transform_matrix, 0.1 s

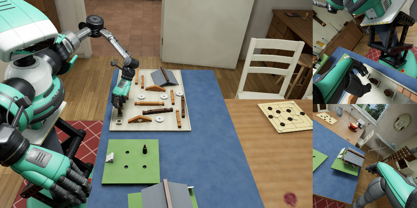R 378 -461 401, 0 0 -100, 100 0 0, 96, tips 15 -12 123, 21 106 124, 4 106 125, -13 107 122, -28 104 102. L 324 202 93, -1 0 -100, 36 93 0, 28, tips 15 -25 124, 23 -68 125, 6 -68 125, -10 -40 66, -22 -39 60. Base. Camera 621 -741 915, -8 76 -64, 99 13 3
right matrix: -0.001 1.000 0.005 0.378 1.000 0.001 0.000 -0.461 0.000 0.005 -1.000 0.401; gripper: 0.096; thumb: 0.015 -0.012 0.123; index: 0.021 0.106 0.124; middle: 0.004 0.106 0.125; ring: -0.013 0.107 0.122; little: -0.028 0.104 0.102
left matrix: -0.933 0.360 -0.006 0.324 0.360 0.933 0.001 0.202 0.006 -0.001 -1.000 0.093; gripper: 0.028; thumb: 0.015 -0.025 0.124; index: 0.023 -0.068 0.125; middle: 0.006 -0.068 0.125; ring: -0.010 -0.040 0.066; little: -0.022 -0.039 0.060
base: 0.000 0.000 0.000

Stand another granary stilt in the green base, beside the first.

right matrix: -0.001 1.000 0.004 0.378 1.000 0.001 0.001 -0.461 0.001 0.004 -1.000 0.400
left matrix: -0.933 0.360 0.002 0.324 0.360 0.933 0.000 0.203 -0.002 0.001 -1.000 0.077; ring: -0.009 -0.040 0.066; little: -0.021 -0.039 0.059
